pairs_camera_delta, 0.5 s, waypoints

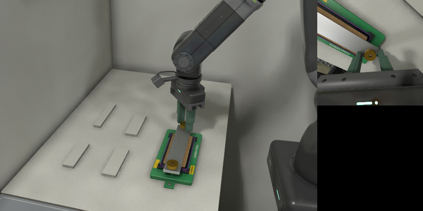R 75 49 955, -3 87 50, -41 -46 79, 38. Camera 566, 3 -87 -50

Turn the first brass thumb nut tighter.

position x=+3 y=-54 z=-50 rotation rx=+0.1 ry=-0.1 rz=+0.2 grip=+40
